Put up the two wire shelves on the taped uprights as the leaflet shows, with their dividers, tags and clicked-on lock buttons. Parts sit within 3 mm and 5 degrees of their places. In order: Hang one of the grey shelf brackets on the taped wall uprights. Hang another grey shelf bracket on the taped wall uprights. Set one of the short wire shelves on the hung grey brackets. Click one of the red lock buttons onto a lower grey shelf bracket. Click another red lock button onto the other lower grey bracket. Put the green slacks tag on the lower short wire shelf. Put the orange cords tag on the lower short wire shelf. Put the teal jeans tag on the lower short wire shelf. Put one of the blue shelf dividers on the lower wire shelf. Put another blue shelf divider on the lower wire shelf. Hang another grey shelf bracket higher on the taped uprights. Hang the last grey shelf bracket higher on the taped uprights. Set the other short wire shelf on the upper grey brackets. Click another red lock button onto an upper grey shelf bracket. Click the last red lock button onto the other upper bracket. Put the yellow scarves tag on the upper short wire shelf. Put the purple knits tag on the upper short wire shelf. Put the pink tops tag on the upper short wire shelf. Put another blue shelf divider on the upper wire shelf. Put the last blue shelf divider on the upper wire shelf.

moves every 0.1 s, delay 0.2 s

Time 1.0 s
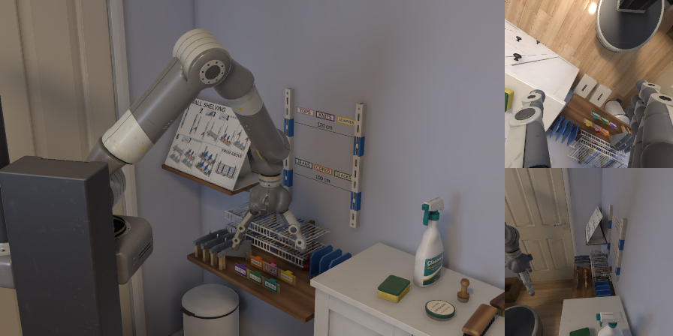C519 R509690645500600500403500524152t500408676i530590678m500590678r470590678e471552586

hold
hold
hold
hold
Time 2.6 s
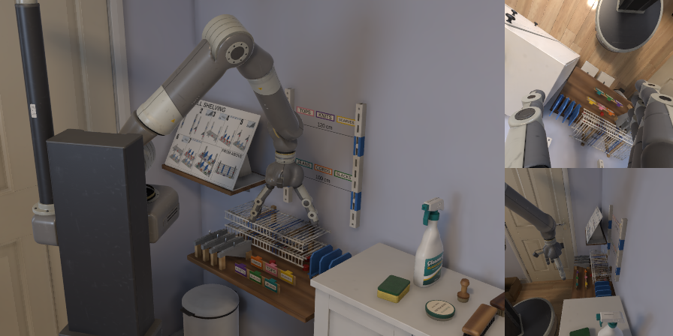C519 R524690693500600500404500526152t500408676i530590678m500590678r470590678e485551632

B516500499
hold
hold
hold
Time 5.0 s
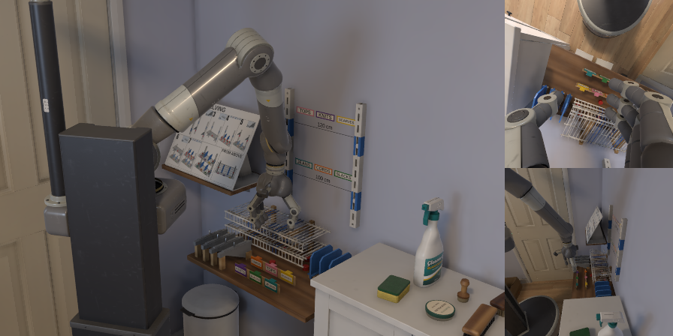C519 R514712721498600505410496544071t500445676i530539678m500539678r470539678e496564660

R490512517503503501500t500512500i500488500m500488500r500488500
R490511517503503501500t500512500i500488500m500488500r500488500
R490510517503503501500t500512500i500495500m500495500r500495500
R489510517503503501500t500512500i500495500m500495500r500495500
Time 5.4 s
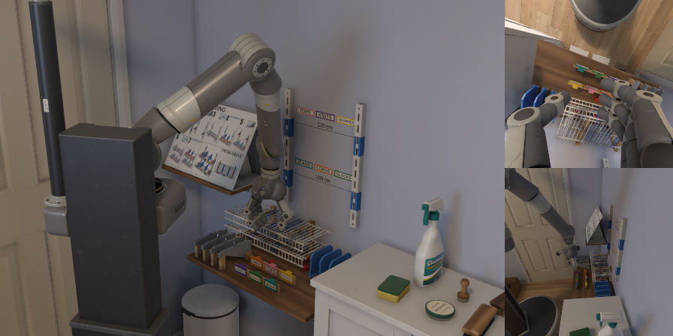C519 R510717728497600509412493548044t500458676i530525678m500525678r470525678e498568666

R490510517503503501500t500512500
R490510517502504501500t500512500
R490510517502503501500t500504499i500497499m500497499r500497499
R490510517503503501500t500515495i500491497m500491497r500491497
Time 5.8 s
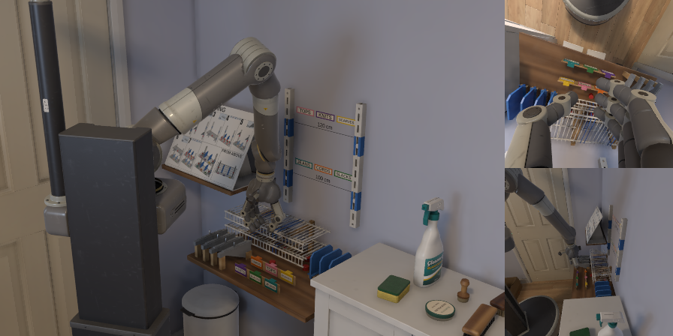C519 R505722736496599512415490552026t500472676i530520678m500520678r470520678e498572672

R489510518503503502500t500502500i500499500m500499500r500499500
R489510518502503502500t500511497i500496499m500496499r500496499
R490509518502503501500t500498502i500505501m500505501r500505501
R489509517502503501500i500504501m500504501r500504501e500510512
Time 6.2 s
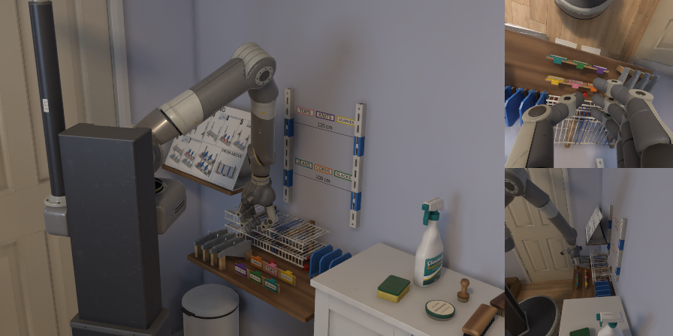C519 R501727745494598516418486556011t500481674i530516677m500516677r470516677e498576678

R490509517503503501500
R490510518503503501500
R490510518502503501500
R489509518502503502500
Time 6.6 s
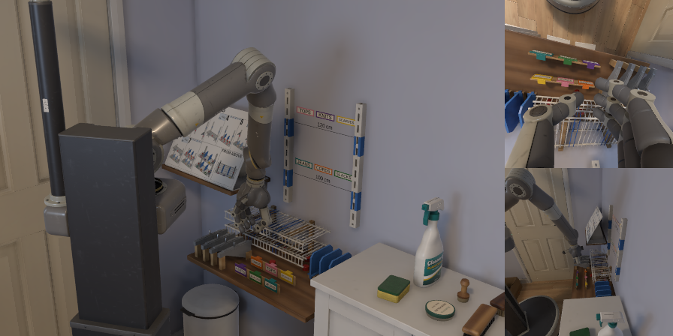C519 R497730752493598520421483559018t500478675i530520678m500520678r470520678e498581684

R489509517502503502500
R490509517502503501500
R490510518502503501500
R489510518502503501500
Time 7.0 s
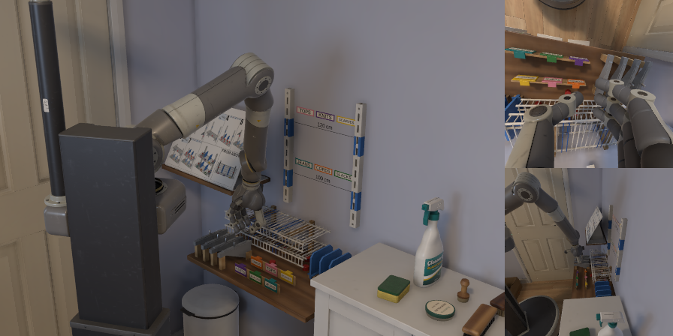C519 R492735760492597522424479562019t500478675i530520678m500520678r470520678e497585690

R491510517503503501500
R490510517502503501500
R490511517502503501500
R491513516502503501500
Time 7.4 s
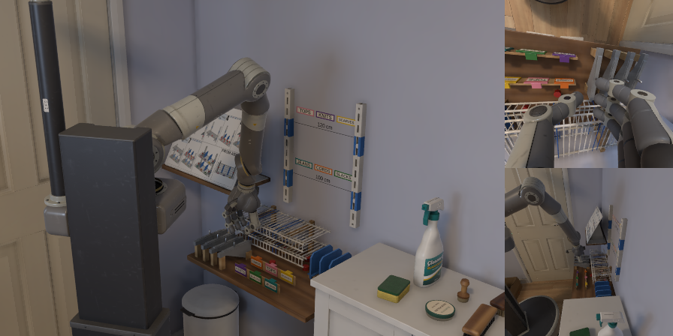C519 R488739768491596526428476565019t500478675i530520678m500520678r470520678e495590696

R492515514
R494517511501501500500
R496517507501501500500
R498515502
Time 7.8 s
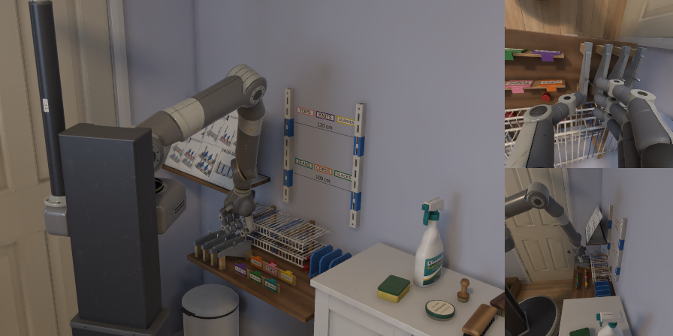C519 R484747775491596528430474567019t500478675i530520678m500520678r470520678e492596703

R501509500
hold
hold
hold
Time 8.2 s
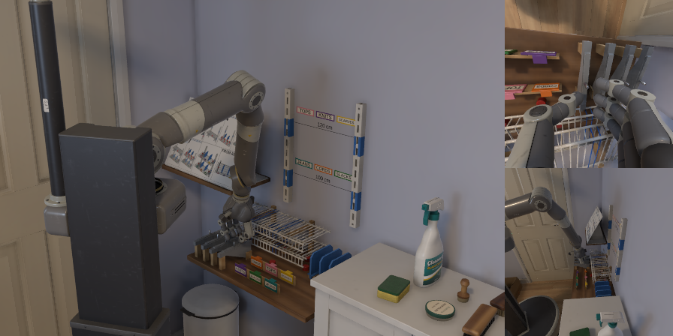C519 R484750775491596528430474567019t500478675i530520678m500520678r470520678e492600704

R500507498
R500515498
R500518499
R500517500501500500500
R500516499
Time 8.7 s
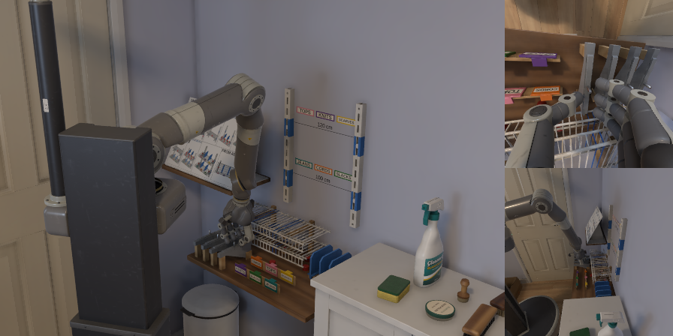C519 R484755775491596528430474567019t500478675i530520678m500520678r470520678e492604706

R500515499
R501508501
hold
hold
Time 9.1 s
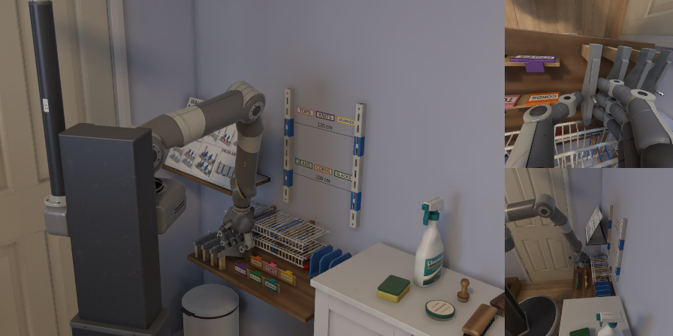C519 R484761775491595529430473566019t500478675i530520678m500520678r470520678e492609707

hold
Rt500503500i500496500m500496500r500496500
Rt500504500i500495500m500495500r500495500
Ri500495500m500495500r500495500
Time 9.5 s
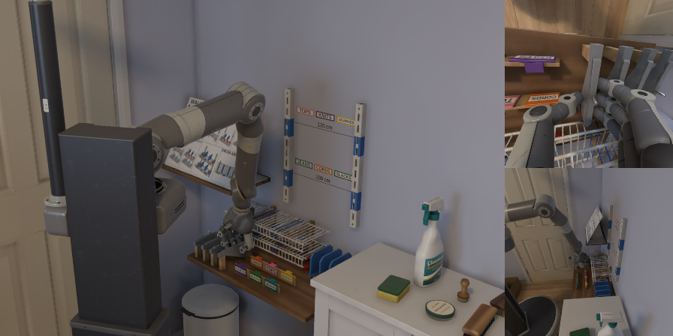C519 R484761775491595529430473566018t500478675i530519678m500519678r470519678e492608707

Rt500504500i500495500m500495500r500495500
Rt500501500i500499500m500499500r500499500
Rt500512495i500494497m500494497r500494497
Rt500523489i500488495m500488495r500488495
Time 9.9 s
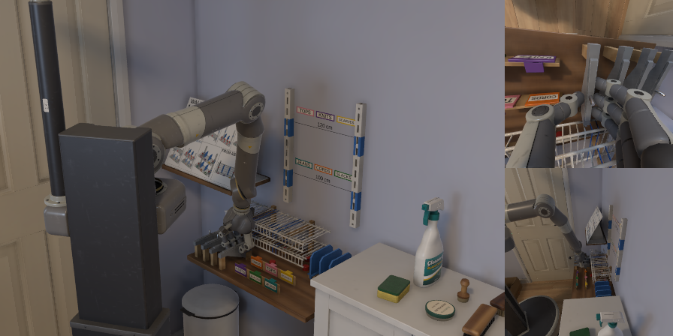C519 R484761775491595529430473566012t500480676i530515679m500515679r470515679e492608707

Rt500531483i500484493m500484493r500484493
R500498500
R500492500i500483493m500484493r500484493
R499485500
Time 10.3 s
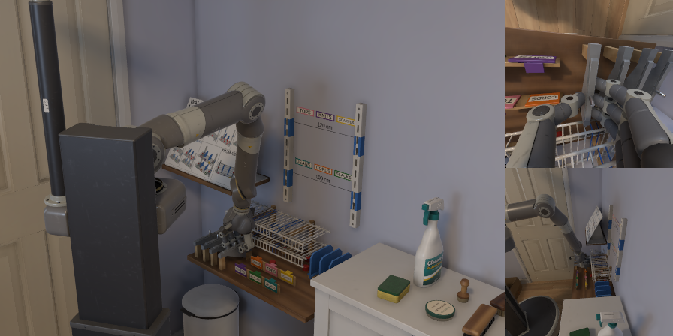C519 R484761774491595529430474567008t500483675i530514678m500514678r470514677e492608707

R498478499
R498471498499500499500
R494463495498501497500
R490457493496502494500
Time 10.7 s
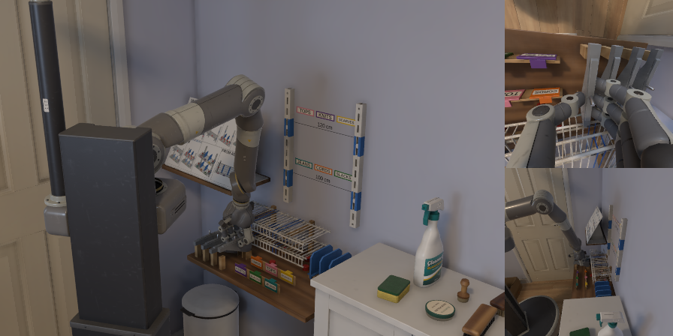C519 R484752774492596528430474567008t500483675i530514678m500514677r470514677e491600706

R492453495496503490500
R497452500497504488500
R506455509498505486500
R516458517499505486500
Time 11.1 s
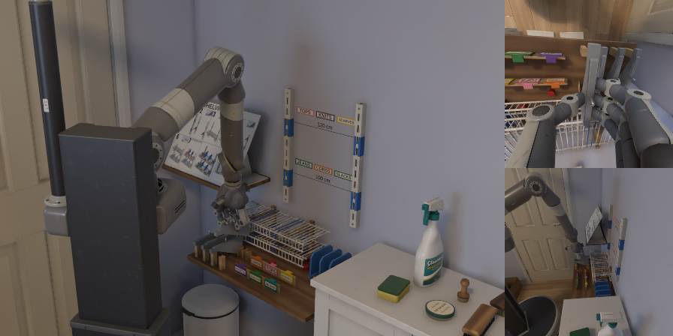C519 R481732772505597524431486571008t500483675i530514678m500514677r470514677e470577711

R522460522499504491500
R528462523499503496500
R532466521499500502500e530497481
R531470521499497506500e539503478
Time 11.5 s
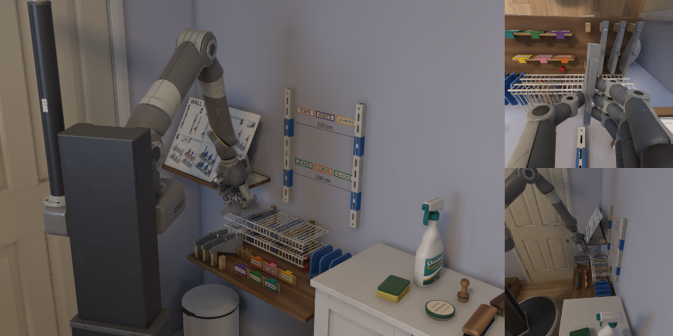C519 R491715780520595522434496575008t500483675i530514678m500514677r470514677e460568711

R530474520500496510500e544511477
R531477519501495513500e547518477
R531482517502495513500e544524481
R529488517503496510500
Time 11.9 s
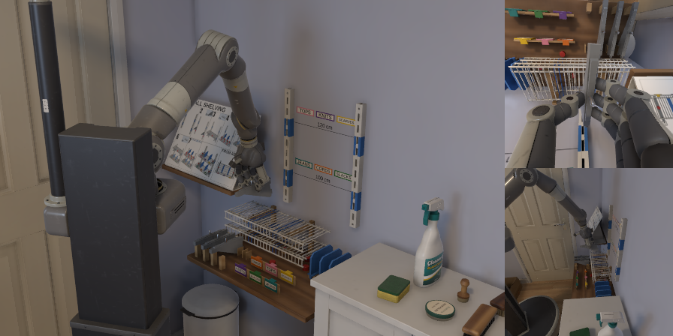C519 R504703789506597522431488571008t500483675i530514678m500514677r470514677e478572701

R522496517502497506500
R515501515
R509503510
R504501504
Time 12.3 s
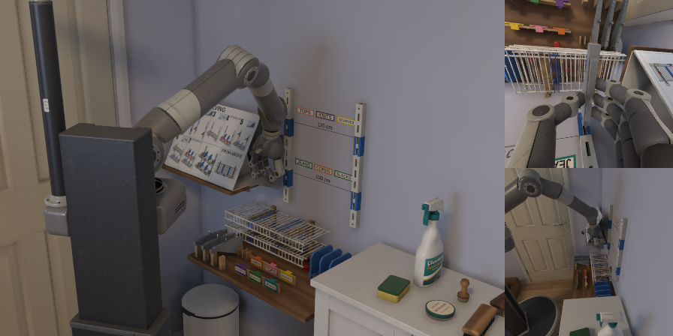C519 R514700796494597524429479568008t500483675i530514678m500514677r470514677e488582699

hold
hold
hold
R501500500501501499500
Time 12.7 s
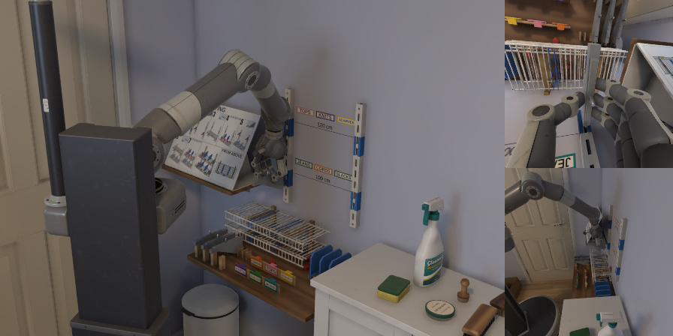C519 R515700797495597525430479568008t500483675i530514678m500514677r470514677e488583700

R501500501
R501500501
R502500502500500499500
R504500503
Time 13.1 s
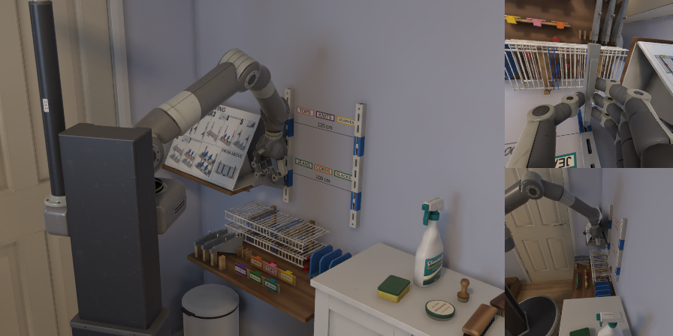C519 R515700797496597526430479568008t500483675i530514678m500514677r470514677e488583700

R504500504
R506500505
R507501506
R505502506
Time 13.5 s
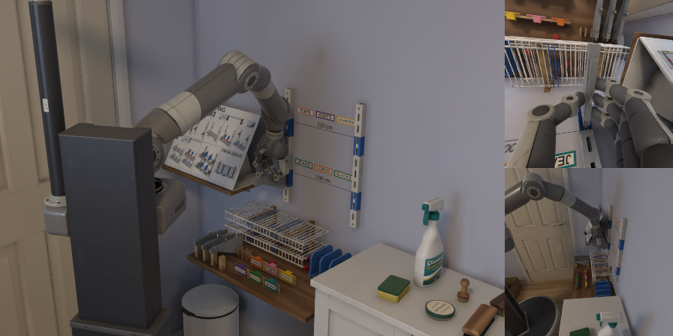C519 R517701799497597525430480568008t500483675i530514678m500514677r470514677e488585701

R502504503
R501507501
R501507500
R500504500
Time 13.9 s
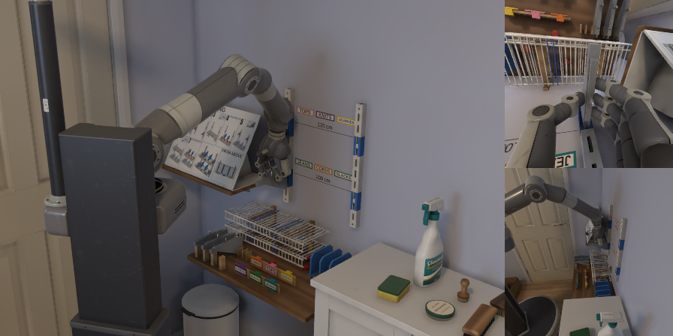C519 R519703800496597525430480568008t500483675i530514678m500514677r470514677e489588703

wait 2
Rt500515494i500491497m500492497r500492497
Rt500499500i500499500m500499500r500499500
Rt500499500i500501500m500501500r500501500
Rt500498500i500503500m500503500r500503500
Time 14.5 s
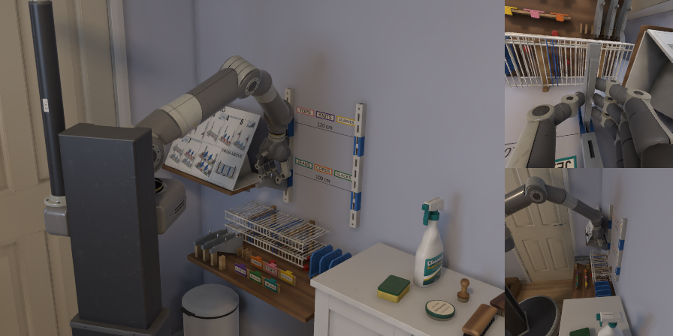C519 R519703800497597526430480568011t500481675i530514678m500515678r470515678e489588703

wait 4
R500500500
hold
hold
R498493498
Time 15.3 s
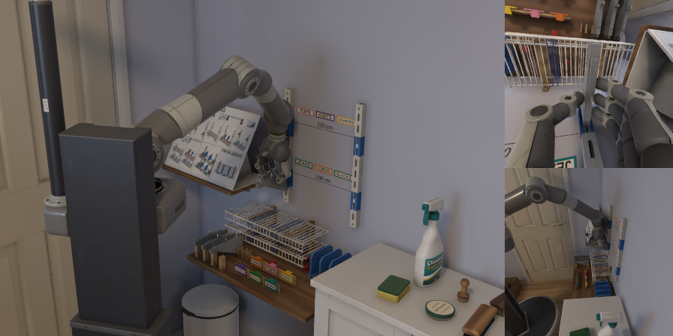C519 R519704800497597526430480568014t500480675i530517678m500517678r470517678e489588703

R495485495
R493476493
R490472489
R484475482499500500500i500502500m500502500r500502500
R477484473497500500500t500499500
